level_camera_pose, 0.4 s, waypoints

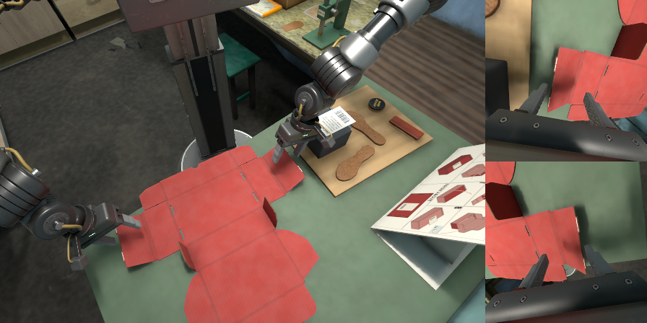R -339 654 211, 25 96 13, -85 29 -44, 70. L 95 655 435, -25 96 -13, -85 -28 -44, 70. Base. Camera 727, -4 84 54, 100 5 0
R415664303525596513415529456070 L524664359475596487415472456070 B500500500

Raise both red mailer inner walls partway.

R419673305534592518418539457028 L520673356465592482418461458032
